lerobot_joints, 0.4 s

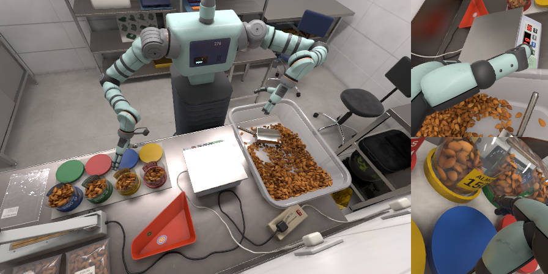R joints -12 51 3 122 48 -98 95, 343 -463 38, 0 1 -100, 70 -71 -1, 81, tips 14 -22 98, 22 119 84, 4 117 96. L joints 60 71 -38 123 121 -90 51, 386 169 266, -27 -2 -96, -71 68 18, 26, tips 85 -31 68, 19 -68 88, 4 -71 93. Torso joints 314. Base. Camera 836 -293 838, -52 23 -82, 30 95 7
{"right_j1.pos": -12.3, "right_j2.pos": 51.3, "right_j3.pos": 3.0, "right_j4.pos": 121.7, "right_j5.pos": 47.7, "right_j6.pos": -97.5, "right_j7.pos": 94.9, "right_grip.pos": 100, "right_thumb_x.pos": 13.8, "right_thumb_y.pos": -22.1, "right_thumb_z.pos": 98.3, "right_index_x.pos": 21.8, "right_index_y.pos": 118.6, "right_index_z.pos": 84.1, "right_middle_x.pos": 3.6, "right_middle_y.pos": 117.2, "right_middle_z.pos": 95.8, "left_j1.pos": 60.0, "left_j2.pos": 71.4, "left_j3.pos": -38.3, "left_j4.pos": 123.1, "left_j5.pos": 121.4, "left_j6.pos": -90.2, "left_j7.pos": 51.0, "left_grip.pos": 32, "left_thumb_x.pos": 84.8, "left_thumb_y.pos": -30.5, "left_thumb_z.pos": 68.2, "left_index_x.pos": 19.4, "left_index_y.pos": -67.6, "left_index_z.pos": 88.5, "left_middle_x.pos": 4.3, "left_middle_y.pos": -70.8, "left_middle_z.pos": 93.2, "t1.pos": 314.1, "forward.pos": 0.0, "left.pos": 0.0, "turn_left.pos": 0.0}

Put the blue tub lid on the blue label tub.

{"right_j1.pos": -12.5, "right_j2.pos": 50.0, "right_j3.pos": 1.1, "right_j4.pos": 119.2, "right_j5.pos": 43.9, "right_j6.pos": -93.6, "right_j7.pos": 93.5, "right_grip.pos": 100, "right_thumb_x.pos": 14.0, "right_thumb_y.pos": -23.1, "right_thumb_z.pos": 98.4, "right_index_x.pos": 21.8, "right_index_y.pos": 118.7, "right_index_z.pos": 84.0, "right_middle_x.pos": 3.6, "right_middle_y.pos": 117.2, "right_middle_z.pos": 95.8, "left_j1.pos": 60.1, "left_j2.pos": 71.5, "left_j3.pos": -38.3, "left_j4.pos": 123.1, "left_j5.pos": 121.4, "left_j6.pos": -90.2, "left_j7.pos": 51.0, "left_grip.pos": 33, "left_thumb_x.pos": 84.8, "left_thumb_y.pos": -30.7, "left_thumb_z.pos": 68.2, "left_index_x.pos": 19.4, "left_index_y.pos": -67.6, "left_index_z.pos": 88.5, "left_middle_x.pos": 4.6, "left_middle_y.pos": -71.0, "left_middle_z.pos": 93.9, "t1.pos": 314.0, "forward.pos": 0.0, "left.pos": 0.2, "turn_left.pos": 0.0}
